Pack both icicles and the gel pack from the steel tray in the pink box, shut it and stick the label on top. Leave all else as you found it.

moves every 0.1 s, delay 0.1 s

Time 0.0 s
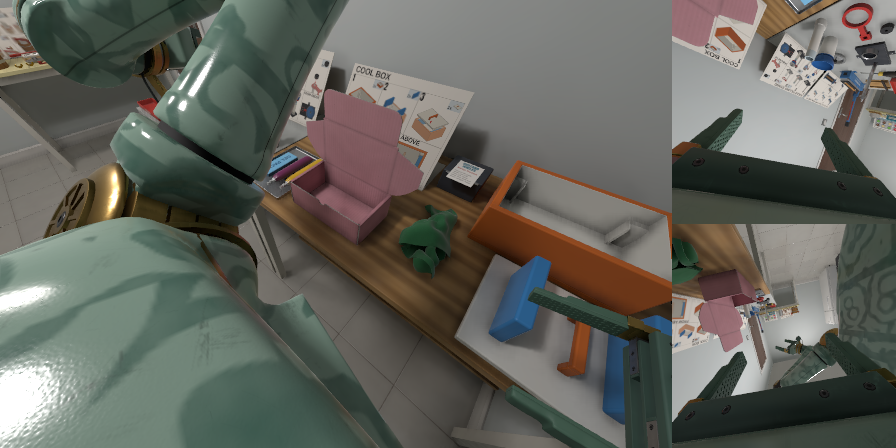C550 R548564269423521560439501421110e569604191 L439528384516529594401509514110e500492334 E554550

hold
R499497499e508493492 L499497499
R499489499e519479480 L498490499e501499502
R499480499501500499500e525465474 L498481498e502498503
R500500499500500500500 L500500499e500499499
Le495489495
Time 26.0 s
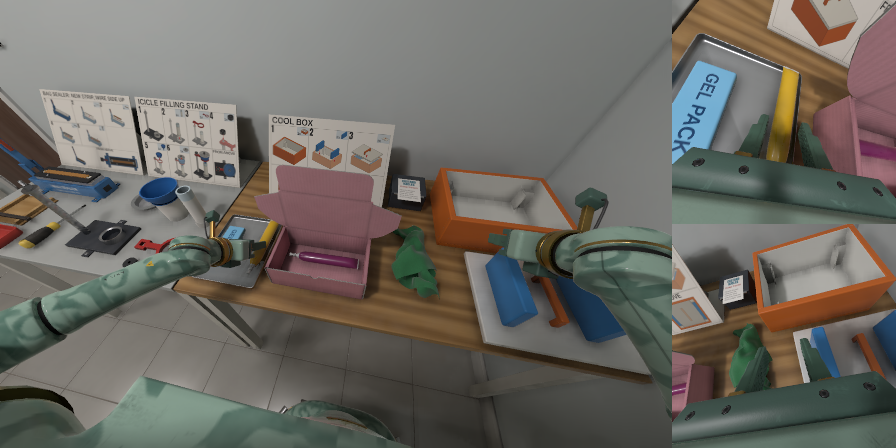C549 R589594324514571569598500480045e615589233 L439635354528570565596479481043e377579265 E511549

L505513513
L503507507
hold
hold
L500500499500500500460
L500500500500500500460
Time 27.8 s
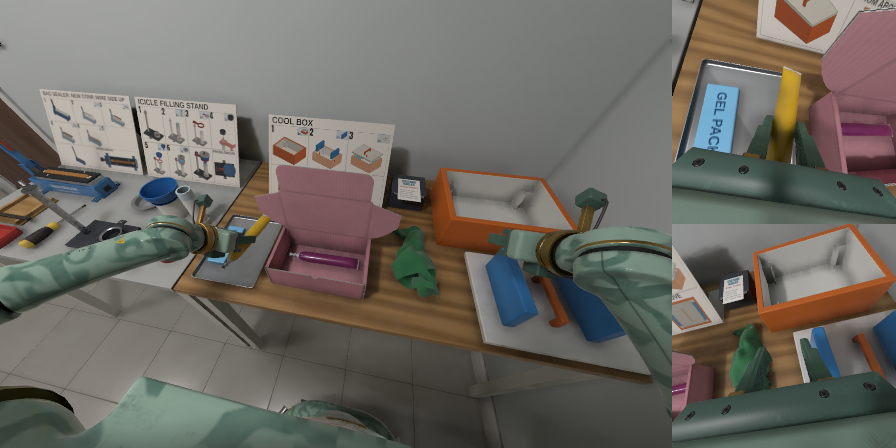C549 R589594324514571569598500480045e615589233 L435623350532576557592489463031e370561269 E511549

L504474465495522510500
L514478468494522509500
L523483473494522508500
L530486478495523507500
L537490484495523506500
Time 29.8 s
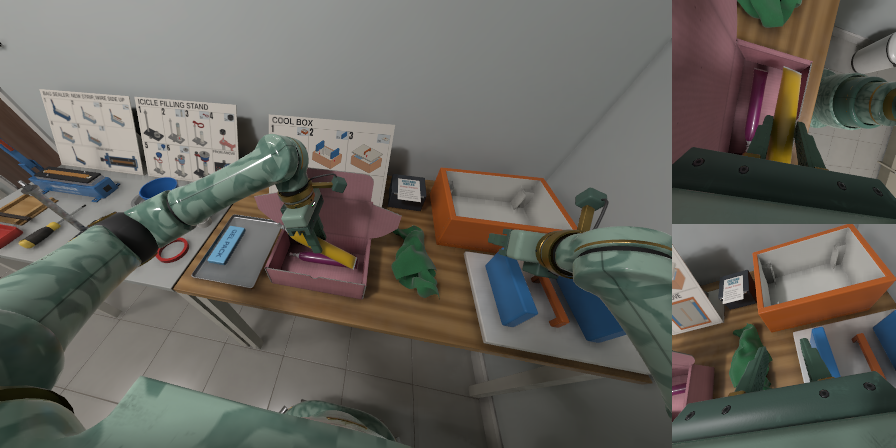C549 R589594324514571569598500480045e615589233 L490606332526595483482488402031e413572309 E511549

hold
hold
L501510500
L503522500e505517492
L504533500e508524488
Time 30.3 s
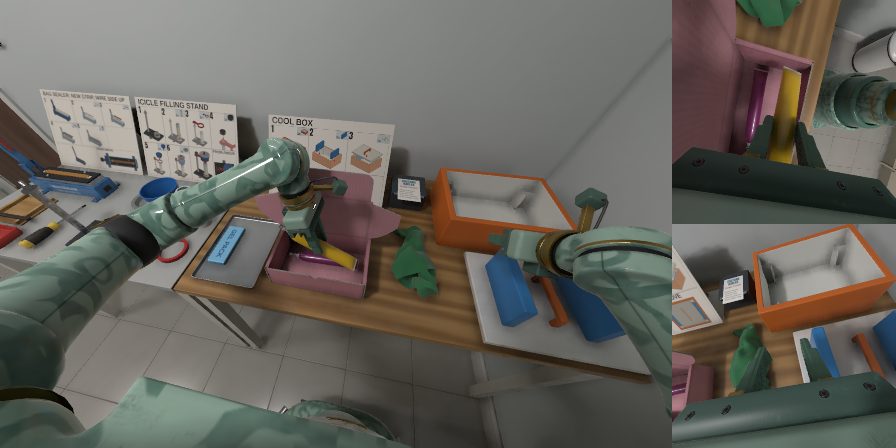C549 R589594324514571569598500480045e615589233 L490609332526595483481488403031e413573309 E511549

L504539501
L503539501
L501535500
L497528500
L494522501
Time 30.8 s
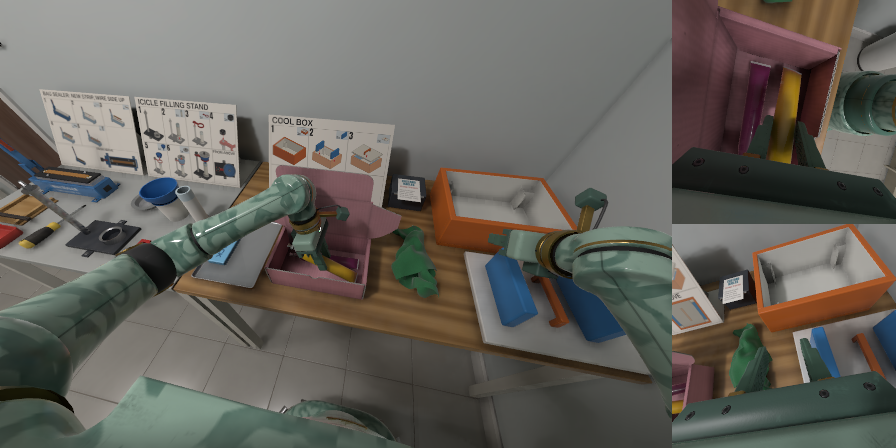C549 R589594324514571569598500480045e615590233 L492629332526595483481488403031e417584303 E511549

L494519502
L495519502
L496519501
L498516500
L499510500
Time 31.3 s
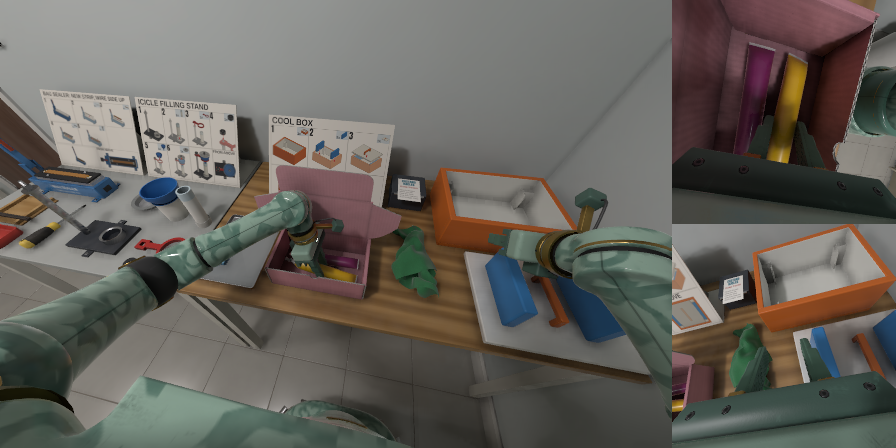C549 R589594324514571569598500480045e615590233 L489639333526595483481488403030e417589299 E511549

hold
hold
hold
L500500500500500500512
hold
hold
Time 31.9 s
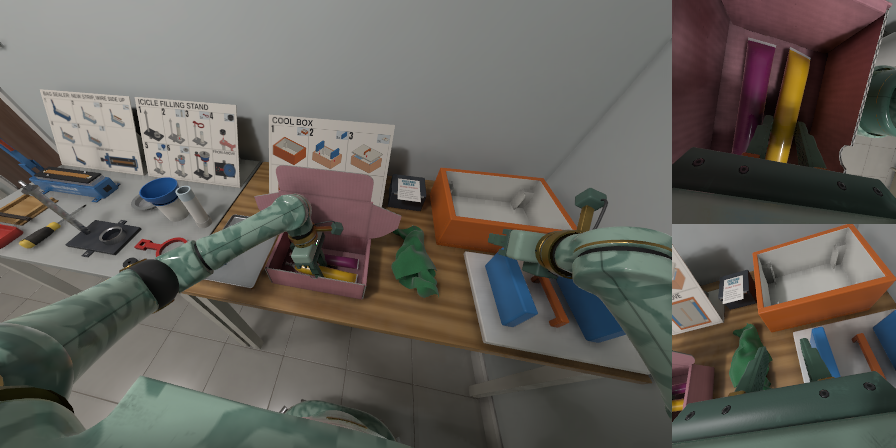C549 R589594324514571569598500480045e615590233 L489641333527595483481488403032e417590298 E511549

L500500499501500501500
L499494500
L496484502
L493475505
L491470505e491488508
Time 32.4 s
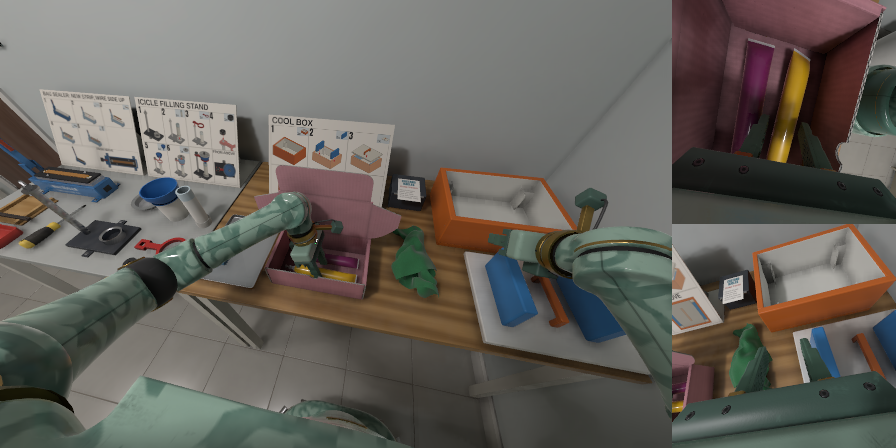C549 R589594324514571569598500480045e615590233 L489639333526595483481488403042e416588299 E511549

L489470505500497499500e487489505
L485474505502492497500e480491498
L479478505504486495500
L472482504505481493500
L469485503506478491500
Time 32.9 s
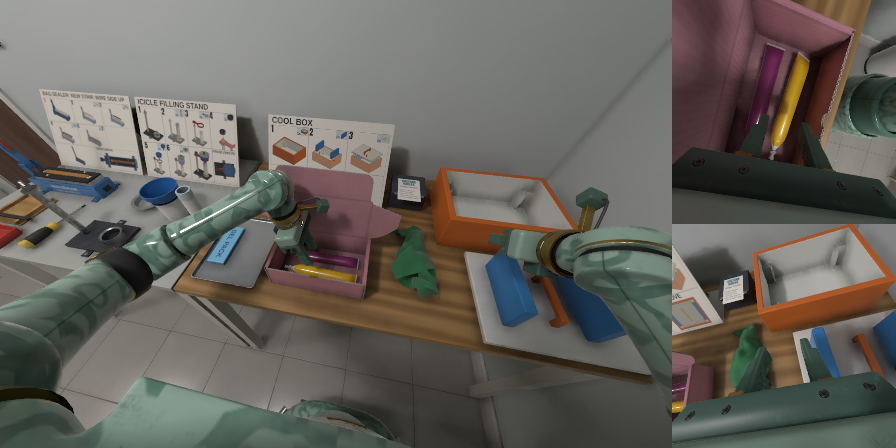C549 R589594324514571569598500480045e615589233 L482625336530595488488491401042e407583299 E511549

L468486502507477490500
L469488500507477490500
L470491499506477491500
L469494498505477492500e467490462
L466498497505477492500
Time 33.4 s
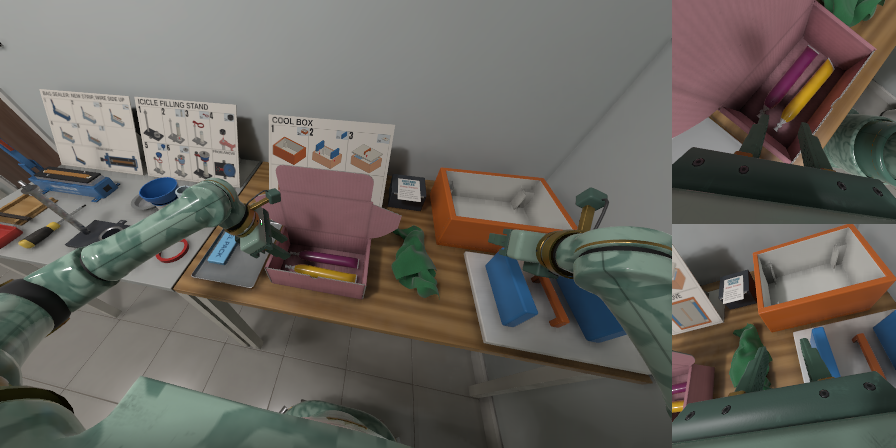C549 R589594324514571569598500480045e615589233 L465617337544588518532503405042e385579282 E511549

L463503497504476493500
L459506499504476494500
L455509501503475495500e477475466
L451512503503475495500e482478467
L449513505504475496500e489489466
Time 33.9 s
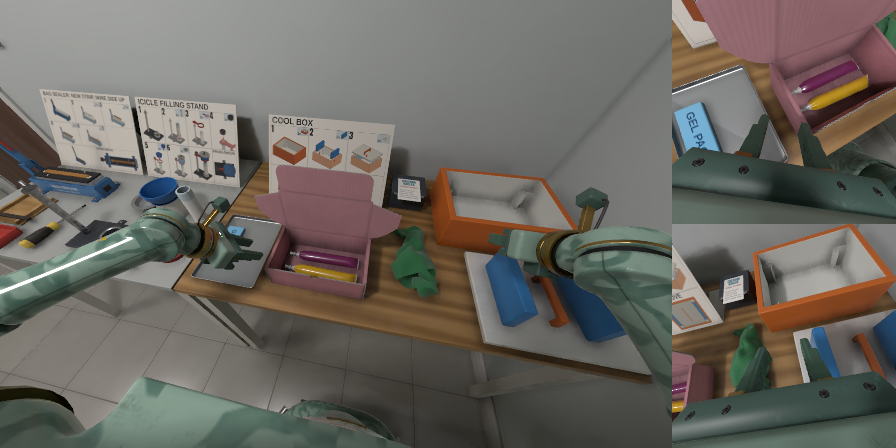C549 R589594324514571569598500480045e615589233 L444618337540580544570503429042e370568263 E511549

L447514506504475497500e497504464
L448514507504475497500e504517462
L451514508504476497500e510525465
L461512507503480498500e512525474
L476509505502486498500e512522484
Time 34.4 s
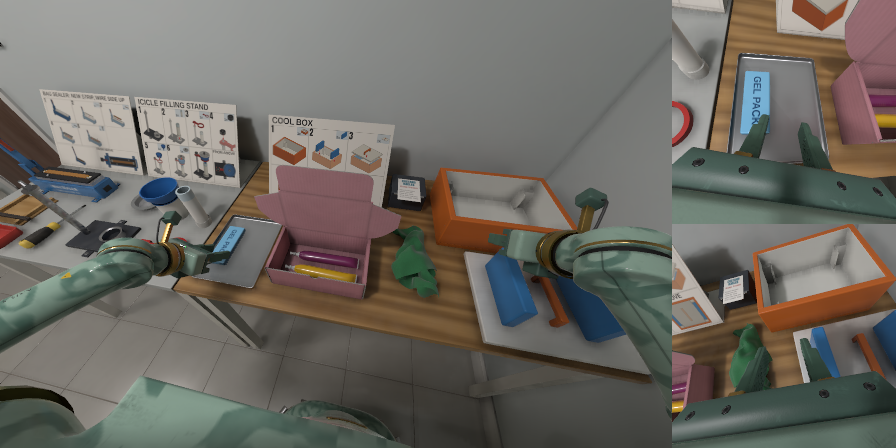C549 R589594324514571569598500480045e615590233 L418625341522574564594501466042e369570245 E511549

L488505504502491499500e509517491
L495503502e506511495
L498502501500498500500e503505498
L499501500500499500500e502502499
hold
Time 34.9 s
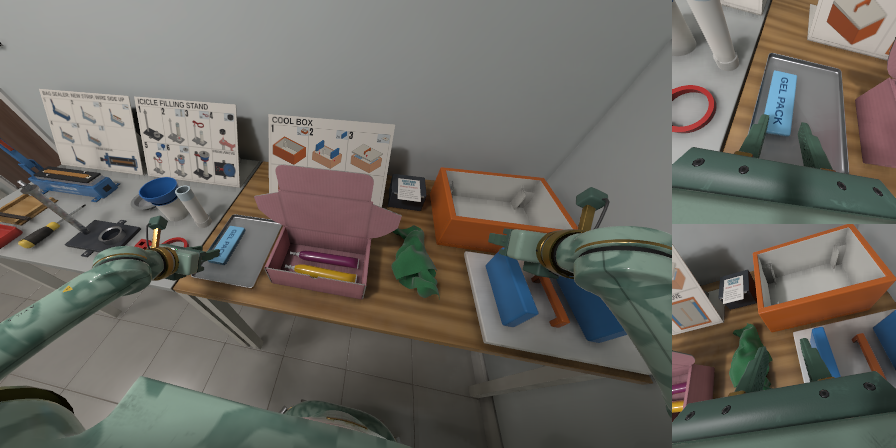C549 R589593324514571569598500480045e615589233 L411628342514572568598500480042e373577240 E511549

hold
hold
L502505508500500500530
L503511516
L504516521500499500500
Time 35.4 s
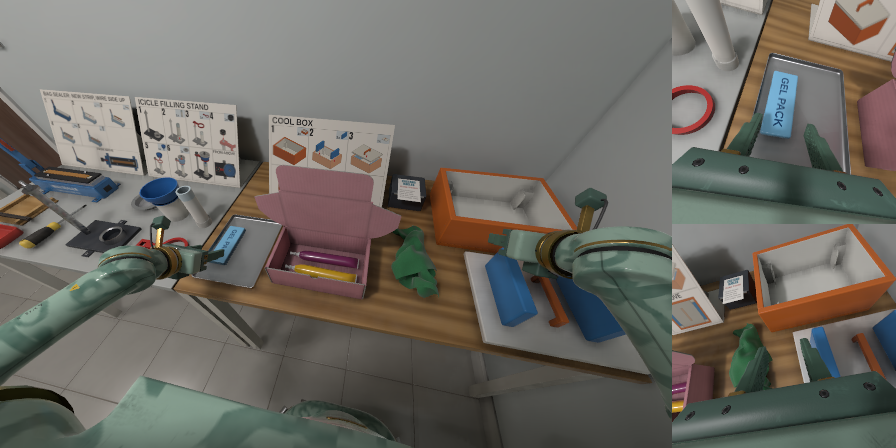C549 R589594324514571569598500480045e615590233 L411630345513572568598500480071e373578241 E511549

L504519522
L505519521
L504517519
L503515516
L502513512
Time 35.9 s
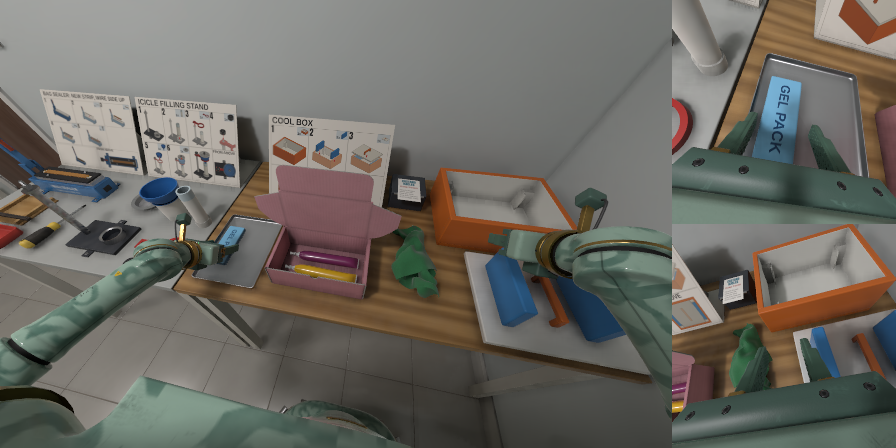C549 R589594324514571569598500480045e615590233 L413638355513572568598500481072e379586251 E511549

L502508507
hold
hold
hold
L499499499500500500460
L499499500500500500460
